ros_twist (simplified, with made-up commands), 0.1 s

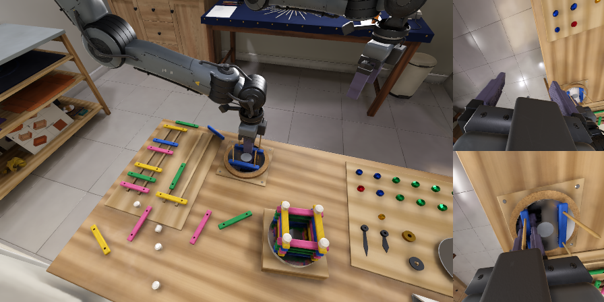R 417 11 37, 0 0 -100, 46 -89 0, 13. L 594 270 220, 0 0 -100, 0 -100 0, 94. Base. Camera 705 -351 556, -48 44 -76, 70 71 -3

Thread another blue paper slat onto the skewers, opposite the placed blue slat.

right_twist: {linear: {x: 0.000, y: 0.000, z: 0.000}, angular: {x: 0.00, y: 0.00, z: 0.00}}
right_gripper: {position: 0.025}
left_twist: {linear: {x: 0.000, y: 0.000, z: 0.000}, angular: {x: 0.00, y: 0.00, z: 0.00}}
left_gripper: {position: 0.094}
cmd_vel: {linear: {x: 0.000, y: 0.000}, angular: {z: 0.00}}
